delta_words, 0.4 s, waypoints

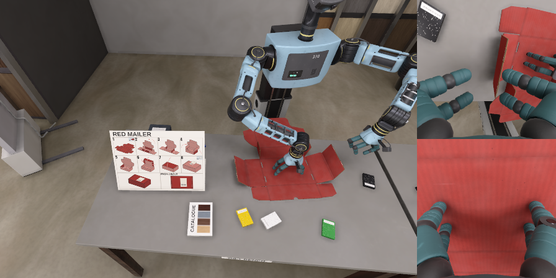R 396 972 634, 0 100 0, -100 0 -5, 112, tips 19 -65 131, 19 68 130, -19 67 130, -19 -64 131. L 663 820 632, -24 97 -3, -96 -24 -16, 35, tips 19 26 110, 19 -26 110, -19 -26 110, -19 26 110. Base. Camera 986, -1 75 66, 100 1 0

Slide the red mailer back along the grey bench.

R right 49 down 5 ccw 4 close 11t500499500i500495502m500497501r500499500 L right 3 down 16 near 45 tipright 2 open 1t500500500i500500500m500500500r500500500 B500500500
